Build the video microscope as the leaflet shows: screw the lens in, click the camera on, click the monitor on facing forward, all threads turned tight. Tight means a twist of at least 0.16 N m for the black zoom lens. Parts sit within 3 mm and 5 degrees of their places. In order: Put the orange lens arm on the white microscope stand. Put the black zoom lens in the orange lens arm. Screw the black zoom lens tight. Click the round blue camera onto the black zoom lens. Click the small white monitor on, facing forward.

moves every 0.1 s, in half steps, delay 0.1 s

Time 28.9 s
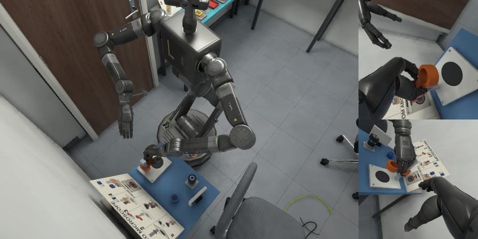C561 R430786393490594467518469407096t515488623i521606624m504606625r487607622l472604602e392736500 L458801353464583458576500435017t516470624i524439625m507438625r490458556l478458551e563728353

hold
L499498502t501491498i500504499m499505498
Lt501500500i500501500m500501500
Lt500501500i500499500m500499500
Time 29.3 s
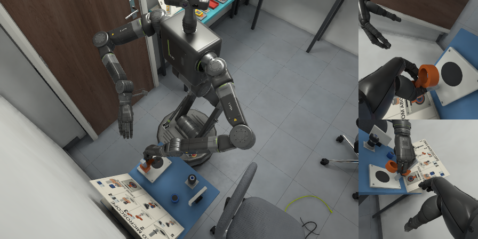C561 R430786393489594467518469407096t515488623i521606624m504606625r487607622l472604602e392736500 L458801353464583457576500435020t516472625i524438626m507438626r490458556l478458551e563728353

Lt500501500i500498500m500498500
Lt500501500i500498500m500498500
Lt500502500i500497500m500497500
Lt499507500i500493500m500492500r500500503l500501501
Lt499505500i500493500m500493500r500501504l500502505
Lr500503504l500501504
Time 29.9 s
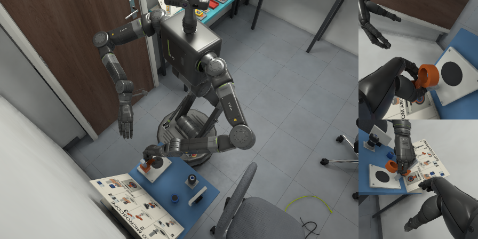C561 R430786393490594467518469407096t515488623i521606624m504606625r487607622l472604602e392736500 L458801353464583457576500435030t515477625i524432626m506431625r490458558l478459552e563728353

Lr500501505l500501502
Ll500500502
Lr500500504
Lr500500502
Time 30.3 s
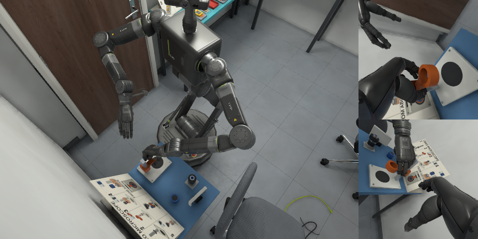C561 R430786393490594467518469407096t515488623i521606624m504606625r487607622l472604602e392736500 L458801353464583458576500435035t515478625i524429626m506428626r490459563l478460556e563728353

Lt500499500r500500502l501500502
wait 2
L504488508l500500501
L509478511500498500500l500501501
L514468515503490499500
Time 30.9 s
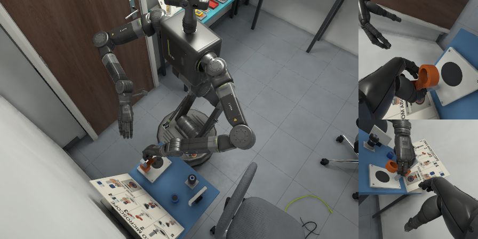C561 R430786393490594467518469407096t515488623i521606624m504606625r487607622l472604602e392736500 L458800354464583457576499435034t515478625i524429626m506428626r490459566l479460559e564728354

L518462517506482496500
L524462510506474494500
L528468504508468494500
L531476496510466495500
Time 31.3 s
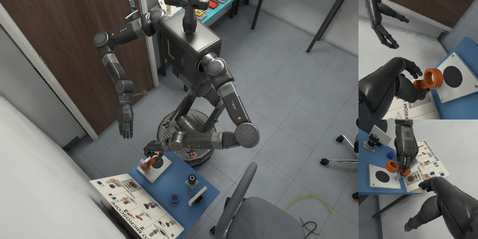C561 R430786393490594467518469407096t515488623i521606624m504606625r487607622l472604602e392736500 L463793356474586456585499448034t515477625i524429626m506428626r490459566l479461559e569726355

L533482490510466495500
L536486489510464495500
L536490489510464497500t500502500i500498500m500498500
L536492487510464497500
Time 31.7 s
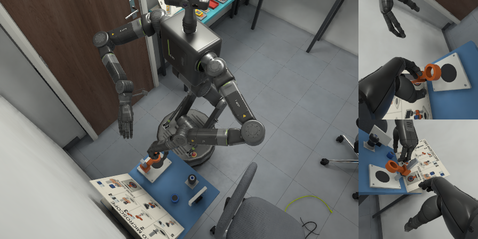C561 R430786393490594467518469407096t515488623i521606624m504606625r487607622l472604602e392736500 L471790353488590458596500472034t515478625i524429626m506428626r490459566l479461559e575724357

L535494485511466498500t500502500
L535494485511466498500t500503500i500498500m500498500
L536496483511466500500t500502500
L535498485511464500500t500504500i500497500m500497500
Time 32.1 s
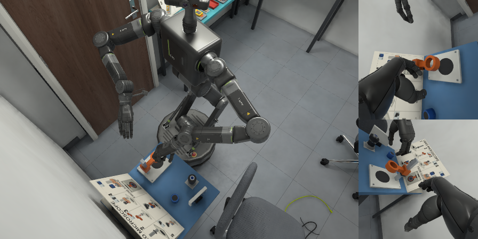C561 R430786393490594467518469407096t515488623i521606624m504606625r487607622l472604602e392736500 L479789350499593464600500498040t515480625i524426626m507426626r490459566l479461559e579722360

L537500485511464500500t500502500i500498500m500498500
L538500483510466501500t500504500i500497500m500497500
L536500481512466502500t500502500
L536500483511464504500t500504500i500496500m500496500
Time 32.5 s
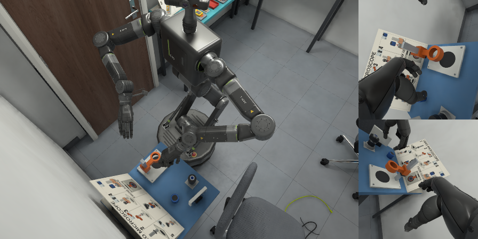C561 R430786393490594467518469407096t515488623i521606624m504606625r487607622l472604602e392736500 L488790346507596473597500524046t515484625i524423626m507422626r490459566l479461559e584720362

L536502483509464503500t500502500i500498500m500498500
L536504483509466503500t500504500i500496500m500496500
L536504481509466505500t500502500i500498500m500499500
L536504481509464505500t500504500i500496500m500496500
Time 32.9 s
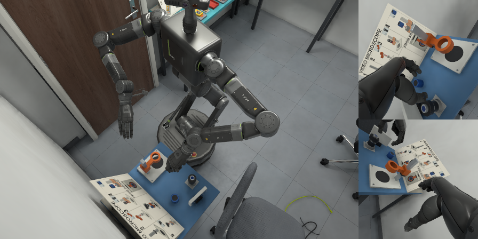C561 R430786393490594467518469407096t515488623i521606624m504606625r487607622l472604602e392736500 L496791342510598483587500549054t515487625i524419626m507419626r490459566l479461559e588718365

L536506483509464505500
L536508483508466507500
L538510482508466507500
L538510482507466509500
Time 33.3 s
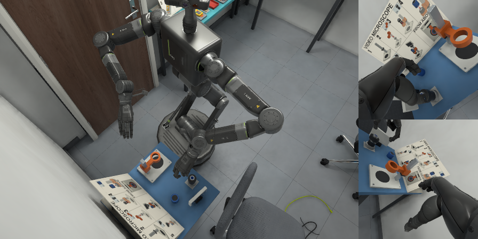C561 R430786393490594467518469407096t515488623i521606624m504606625r487607622l472604602e392736500 L503793338508599493572500570059t514490625i524416626m507416626r490459566l479461559e591716367

L536512483507464509500
L530516487506468508500
L523516489504472506500e505504504
Re497488497 L515512493502480505500e504508501
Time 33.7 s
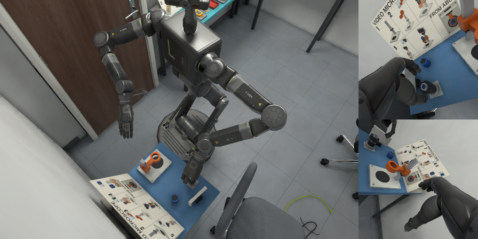C561 R430786393489594467518469407096t515488623i521606624m504606625r487607622l472604602e392736500 L510796334503600499554500584060t514490625i524416626m507416626r490459566l479461559e593715369

L508508496501488503500
L503502499499494502500
hold
L499498504
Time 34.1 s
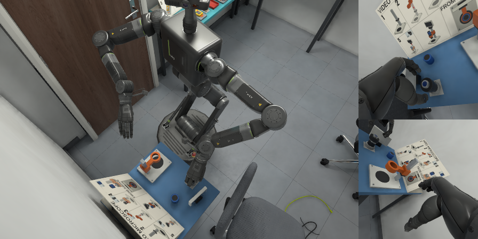C561 R430786393489594467518469407096t515488623i521606624m504606625r487607622l472604602e392734500 L512798333500600500544500590060t514490625i524416626m507416626r490459566l479461559e593716369

hold
hold
L499504502
L497514501
L497526501
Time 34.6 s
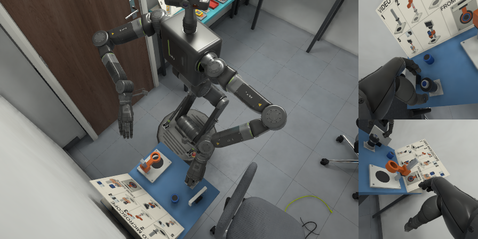C561 R430786393489594467518469407096t515488623i521606624m504606625r487607622l472604602e392734500 L512799333500600500544500590060t514490625i524416626m507416626r490459566l479461559e593716368

L499532502
L499532502
L499528502t501497500i500502500m500503500
L499520502t501494500i500504500m500505500
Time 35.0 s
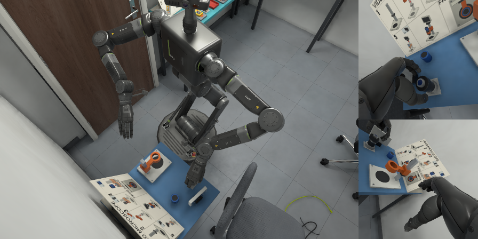C561 R430786393489594467518469407096t515488623i521606624m504606625r487607622l472604602e392734500 L512806333500600500545500589060t514490625i524416626m507416626r490459566l479461559e590718366

L499512502i500505500m500505500
Lt500496500i500505500m500506500
Lt500496500i500505500m500506500
Lt500496500i500505500m500506500
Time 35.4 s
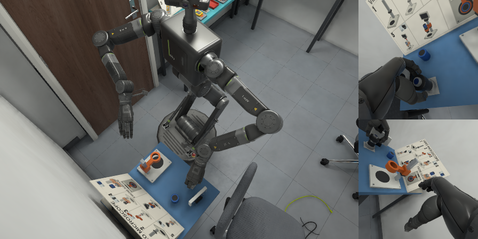C561 R430786393489594467518469407096t515488623i521606624m504606625r487607622l472604602e392734500 L512809333500600500545500589047t515484625i524422626m507423626r490459566l479461559e589719366

Lt500496500i500506500m500506500
Lt500496500i500506500m500501500
Lt500501500i500506500
Lt500492499i499505499m500506498
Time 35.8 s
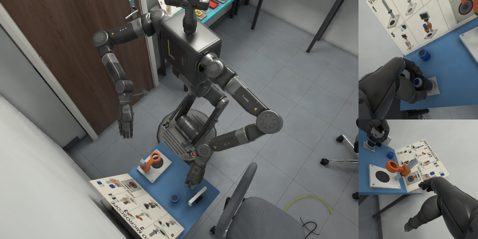C561 R430786393489594467518469407096t515488623i521606624m504606625r487607622l472604602e392734500 L512809333500600500545500590040t515482625i524428626m507426626r490459566l479461559e589719366

Lt502475494i498512497m499514496r500500498l500499498
Lt503464488i498516495m499517494r500500497l501500497
Ll501499497
L499496502t503465489i498517495m500518494r500500497l501499498
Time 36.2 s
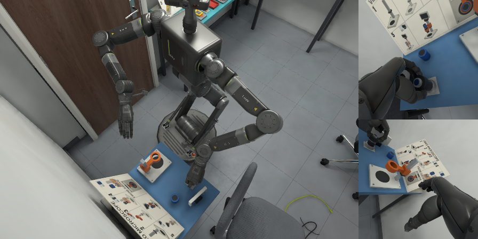C561 R430786393489594467518469407096t515488623i521606624m504606625r487607622l472604602e392734500 L512809333500600500545500590036t515480624i524430625m506428625r490459563l479461557e589719366

L499488502t503466489i497518495r500500497l500500498
L499478502l500500498
L497456503500498500500r500500497l500500498
L489432509500496500500
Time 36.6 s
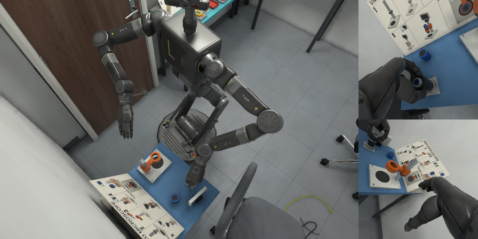C561 R430786393490594467518469407096t515488623i521606624m504606625r487607622l472604602e392734500 L512806333500600500544500590036t516480624i524430625m507429626r490460560l479460554e591717367

L467420520500492500500t503461486i498520494m499520492r500499497l500499498
L444418533500488500500t504457483i497522493m499522491l500499498
L428430543500486500500t505454480i497524492m499524490
L418442548497484501500r499499499l500499499
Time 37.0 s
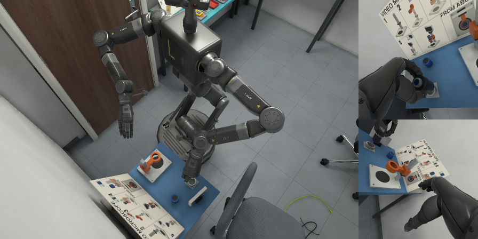C561 R430786393489594467518469407096t515488623i521606624m504606625r487607622l472604602e392734500 L506792337500600500539500592035t515479624i524430625m506429626r490459557l479459552e590717366

L410452551497484501500
L408460553500486500500e395528449
L407468554500486500500r500499499e379522454
L409476555498484499500e369522463
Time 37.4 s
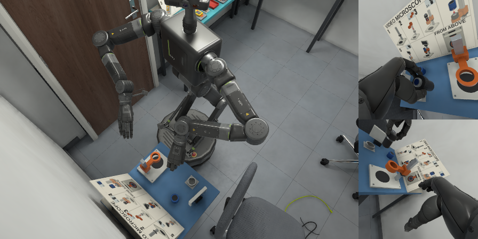C561 R430786393489594467518469407096t515488623i521606624m504606625r487607622l472604602e392734500 L484781348499600499527501596035t515479624i525430625m507428626r490458557l478458551e565725354

L411486554499486502500e373524477
L422494547499488502500e389524489
L448504533498492499500e423520497
L472510520498494499500e456512499
